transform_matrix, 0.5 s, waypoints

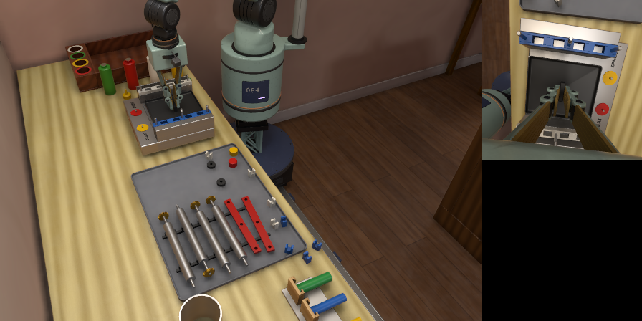R 414 -354 96, 0 0 -100, 29 -96 0, 11. Base. Camera 1701 -249 980, -73 8 -68, 11 99 0
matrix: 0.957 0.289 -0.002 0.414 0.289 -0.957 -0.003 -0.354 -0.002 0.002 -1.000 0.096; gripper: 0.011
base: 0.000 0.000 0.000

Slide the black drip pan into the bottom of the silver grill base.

matrix: 0.955 0.298 -0.002 0.414 0.298 -0.955 -0.003 -0.354 -0.002 0.002 -1.000 0.086; gripper: 0.000
